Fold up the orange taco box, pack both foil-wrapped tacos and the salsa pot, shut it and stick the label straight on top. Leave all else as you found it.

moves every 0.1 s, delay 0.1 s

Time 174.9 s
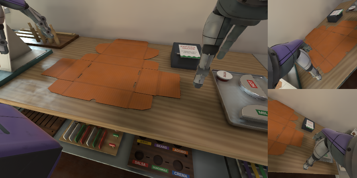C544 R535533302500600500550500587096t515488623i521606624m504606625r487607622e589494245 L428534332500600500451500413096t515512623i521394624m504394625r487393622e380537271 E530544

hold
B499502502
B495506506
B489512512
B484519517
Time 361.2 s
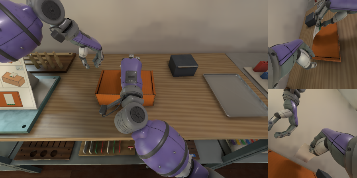C548 R495571344502547588501412547000t515541624i520552625m505553624r488550621e552603252 L457576351481598498419483445021t515471624i521435625m504435625r487435621e402541283 E500548

R500501500
R500502500
R500511501
R501520500
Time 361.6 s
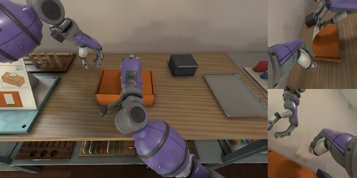C548 R495572344501547588501412547000t515541624i520552625m505553624r488550621e552603252 L457576351481598498419483445021t515471624i521435625m504435625r487435621e402541283 E500548

R500523496501500500500
R500521492503500500500
R500520490504500500500
R500518490504500500500e507502490
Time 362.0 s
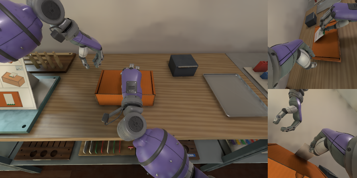C548 R495581342501544590500410544000t515541624i520552625m505553624r488550621e554605247 L457576351481598498419483445021t515471624i521435625m504435625r487435621e402541283 E500548

R499517491505500500500e507501493
R500516493505500500500e506501494
R500515494505500500500e505501496
R500512496505500500500
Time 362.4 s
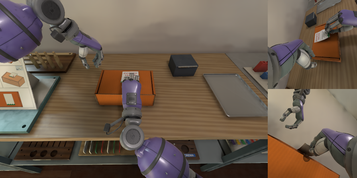C548 R495588338501538592501408538000t515541624i520552625m505553624r488550621e557605243 L457576351481598498419483445021t515471624i521435625m504435625r487435621e402541283 E500548

R500507498
hold
hold
hold
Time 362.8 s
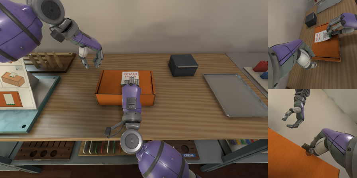C548 R495590337501535594501406535000t515541624i520552625m505553624r488550621e558605243 L457576351481598498419483445021t515471624i521435625m504435625r487435621e402541283 E500548

R500499497501502500500
R499499495501503500500
R499500496500502500500
hold
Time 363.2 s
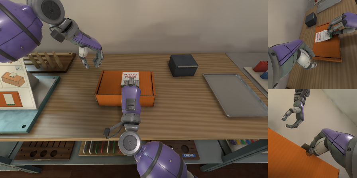C548 R495590336504534594501406534000t515541624i520552625m505553624r488550621e557606242 L457576351481598498419483445021t515471624i521435625m504435625r487435621e402541283 E500548

R500500500
hold
L504501500500502500500
L523506500500508500500
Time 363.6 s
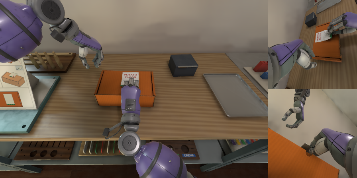C548 R495590336504534594501406534000t515541624i520552625m505553624r488550621e556606242 L457576351481598498418483445021t515471624i521435625m504435625r487435621e402541283 E500548

L544511500500514500500e524504517
Rt500506498m500496498r500499500 L556514499500518500500e532504521
L557514499500519500500
L556516500500519500500
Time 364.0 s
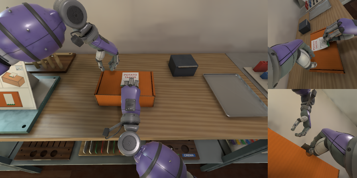C548 R495590336504534594501406534000t515541624i520552625m505553624r488550621e556606242 L475581351481598501409483463021t515471624i521435625m504435625r487435621e411542289 E500548

L549518500500516500500
L531522500500510500500
L513525500
L501520500
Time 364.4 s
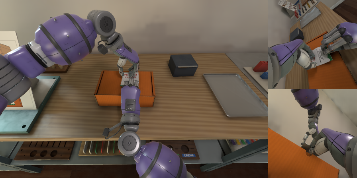C548 R495590336504534594501406534000t515541624i520552625m505553624r488549621e556606242 L492589351481598505403482481021t515471624i521435625m504435625r487435621e425546296 E500548

Rt500505498i500496499m500498499r500499500 L500514499
R500498499t500503499i500499500m500499500r500499500 L498512500500500500500
R500496498499500500500t500501499i500501500m500501500r500500499
R500495497t500501499i500503500m500503500r500501499
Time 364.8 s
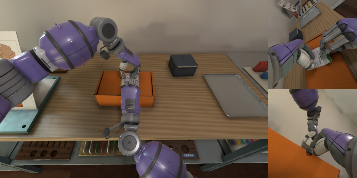C548 R495590336504534594501406534000t515538624i521551625m505552624r488550622e556606242 L493592352483598506403484482017t515471624i521440623m504437625r487435621e426549296 E500548

R499495496499500500500t499501499i500504500m500504500r500502500 Li501492503m500497501
R499496496498500500500t499502499i500504500m500504500r500503500 Li501491504
R499497496t499499499i500507501m500506501r500507500 Li501490504
R499497496498500501500t499499499i500507501m500506501r500511500 Lm500497501
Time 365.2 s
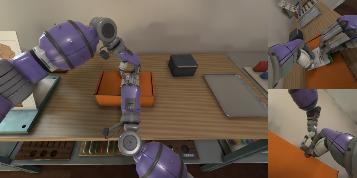C548 R495589336504536593501407536007t516533625i521555624m504556624r488552622e556606241 L493592352483598506403485482018t515471624i521440623m504436625r487435621e426549296 E500548

R499498495498500500500t499500498 Li500488503
R499498495498500500500t499502498i500503500 Li500487503
R499498495498500500500m500501500 Li500486503
R499497494497500501500 L496510500i500485504m499498501
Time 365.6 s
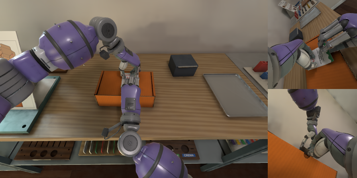C548 R495589335505539592502408539018t515528625i521562625m504562625r488563622e556606240 L493592351483598506403485482018t515471624i521440624m504435625r487435621e426549296 E500548

Rt499504498 Li500485504
R499498494498499500500 Li500484504
R499498494497499500500t499506498 L496511500i500482503
R499497494 Lm500499500
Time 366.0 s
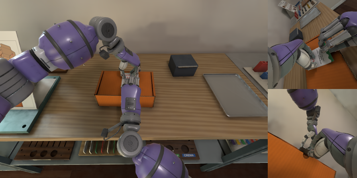C548 R495589334504542591502409542019t516528624i521562625m504562625r488563622e555606239 L493591351483598505403485482019t515471624i521440625m503434626r487435621e426549296 E500548

R498497494498500500500 Li501481503
R498498494497500500500t498506498 Li501480503m501500500
R500500497t500500501 Li501480503
R501500500498500500500t500498501 Li501480503m500501500
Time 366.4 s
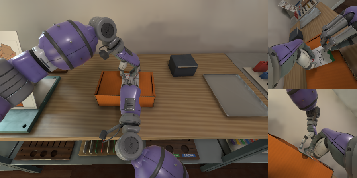C548 R495588332504544590502410544014t514533623i521562625m504562625r488563622e555607238 L493591352483598506403485482020t515471624i521438625m504434626r487435621e426549296 E500548

R500500499498500501500 Li501479503m500501500
R500499495498500501500t501498501
R500500492 Li501478502
R500500491 Li501477502
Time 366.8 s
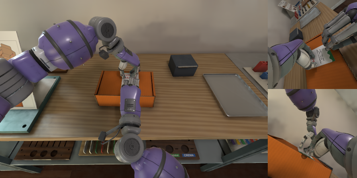C548 R495588330504547588502412547016t515531624i521562625m504562625r488563622e555607237 L493591352483598506403485482020t515471624i521438625m504435626r487435621e426549296 E500548

R500500491
R500500494 Li501477503
hold
Li501477503
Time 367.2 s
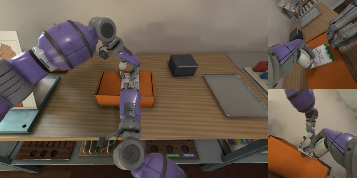C548 R495588326504547588502412547017t515530624i521562625m504562625r488563622e555607234 L493592352483598506403484482020t515471624i521437624m504435625r487435621e426549296 E500548

Lm500501500
Li501476503
hold
R501501503 Li501475503
hold
Lm500499500
R500501502
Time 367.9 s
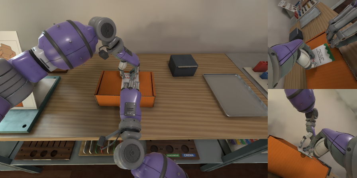C548 R495588327504547588502412547017t515530624i521562625m504562625r488563622e555607234 L493592352483598506403484482020t515471624i521437624m504435625r487435621e426549296 E500548

Li500476503
hold
R506503500499499500500t500495500i500506500m500506500r500506500
R516507498497497500500t500489500i500512500m500512500r500511500
R524510496495495500500t500486500i500514500m500514500r500511500 Li501477503
R527510496495494500500r500510500e537494493
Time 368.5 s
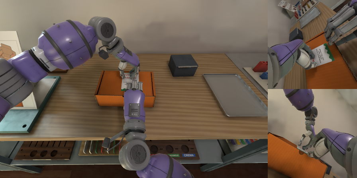C548 R499589326501549587501413549030t516526624i521570625m504570625r488570622e559607233 L493591352483598506403485482020t515471624i521436625m504435625r487435621e426549296 E500548

R527511496495494500500e538491494
R525510497496495500500e534490494
R520512499496496500500
R513515503 Li501477503
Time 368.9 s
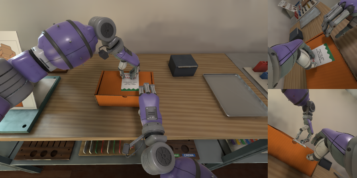C548 R509594324494555584497416554046t515516624i521577625m504577625r488578622e574604230 L493591352483598506403485482020t515471624i521437625m504435625r487435621e426549296 E500548

R506517507 L499511498
R502518508 L499509494500500502500
R500514506 L499509487
R501507503 L499509479499501502500i502478502
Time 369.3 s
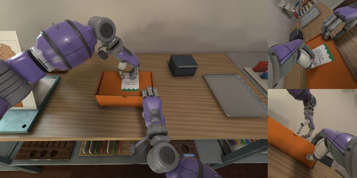C548 R512600326494556583496417555047t515516625i521578625m504578625r488578622e577603228 L492591350483598507403484481021t515471624i520434626m504435625r487435621e425549295 E500548

R500504501 L499510475e486503493
Rm499499501 L498511474i503486501e486502493
R500503502 L499511473i503489501
L499511472i503492501
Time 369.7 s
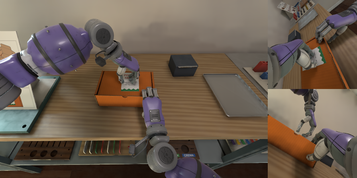C548 R511601326494555583496416555048t515516624i521579625m504579625r488578622e577603228 L492591343483598508403485481026t515471624i519426627m504435625r487435621e419549293 E500548

Ri501498500m500498500 L499511477i504493501
Rm500497500 Li504495501
Ri501498501 L500510493i504496501
Li505498501
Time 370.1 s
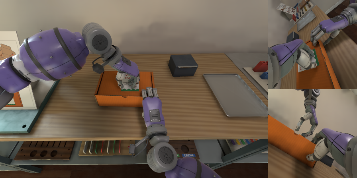C548 R511601326493555583496416555048t515516624i521579625m504579626r488578622e577603228 L492591336483598508403485481026t515471624i519426627m504435625r487435621e415550291 E500548

Rm500496500 L499510495i505499501
Ri500497500 Li505501500
Li505502499
R500496498t500497500i500501500m500500499r500504500 L497504496498500502500t500504500i504499499m500497500r500496500
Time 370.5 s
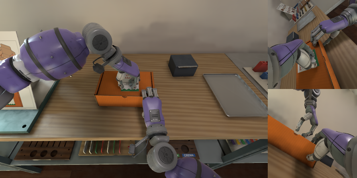C548 R511601326493555583496416555048t515516624i522579626m504579626r488578622e577603228 L492591336483598507403485481025t515471624i521428627m504435625r487435621e416550291 E500548

R501483493i500502499m500501499 L495491497i503499499
R507471497498499500500t500495500i499504499m500504499r500505500e511495507 L485481501501495498500t500505500i502496499m500495500r500495500
R519465507497499499500t500491500i499510500m500510500r500509500e521489518 L470477505504488491500t500509500i498494499m500491500r500491500
R530465519496499499500t500486500i500514500m500514500r500513500e528484526 L456483507505483487500t500513500i497490500m500487500r500487500
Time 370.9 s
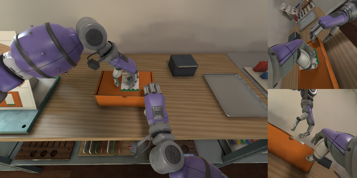C548 R514592325493557582496418557054t515512625i521581625m504581625r487583622e579602229 L488586335486599507404488476032t515476624i525427626m504431625r487430621e413548289 E500548

R535466526495498500500t500483500i500517500m500517500r500514500e533478530 L451486508506481485500t500517500i496487500m500484500r500485501
R537466529495498500500t500487500i500513500m500513500r500512500e535472531 L450487508507481485500t500516500i498487500m500485500r500485500
R539465530495498499500t500492499m500508500e536466530 L449487509507480484500
R529474523496499499500t500498500r500504500e527471522 L450488509507480484500
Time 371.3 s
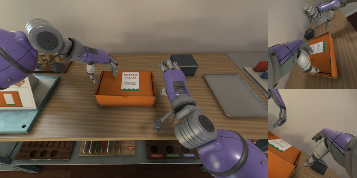C548 R528578335491562578493422562092t515493625i521601626m504599625r487599622e592593241 L469580339504599515413511451067t515494625i521412626m504412626r487412622e394548274 E500548

R515487512498500500500 L450489508507480484500
L450489508507480484500
L450489508507480484500
L461491506505484488500
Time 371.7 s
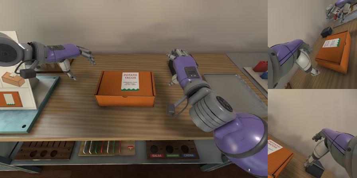C548 R534573340491564576493423564094t515493624i521601626m504601625r487602622e599585247 L448574343521593529437535431073t515497625i521410625m504410625r487409621e382546255 E500548

L481495503502492494500
hold
hold
hold
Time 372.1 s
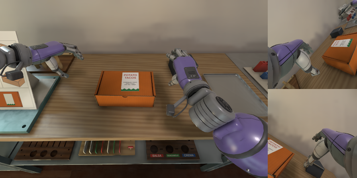C548 R534573340491564576493423564094t515493624i521601626m504601625r487602622e599585246 L441572344525590534448543426073t515497625i521410625m504410625r487409621e378543246 E500548

hold
hold
R500500499
R500500498
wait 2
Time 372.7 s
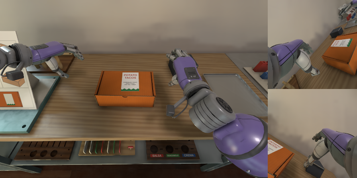C548 R534573339491564576493423564094t515493624i521601626m504601625r487602622e599585246 L441572344525591534448542426073t515497625i521410625m504410625r487409621e378543247 E500548

hold
hold
hold
hold
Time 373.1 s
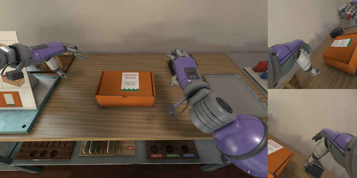C548 R534573339491564576493423564094t515493624i521601626m504601625r487602622e599585246 L441572344525591534448542426073t515497625i521410625m504410625r487409621e378543247 E500548

hold
hold
hold
hold
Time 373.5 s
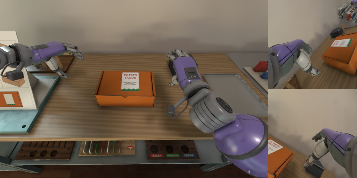C548 R534573339491564576493423564094t515493624i521601626m504601625r487602622e599585246 L441572344525591534448542426073t515497625i521410625m504410625r487409621e378543247 E500548

done
